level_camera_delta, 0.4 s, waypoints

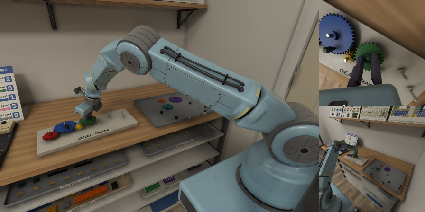R -326 393 663, -37 92 11, 29 0 96, 18. Camera 455, 1 45 89, 100 -1 0

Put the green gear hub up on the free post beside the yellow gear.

R500507501500500500482
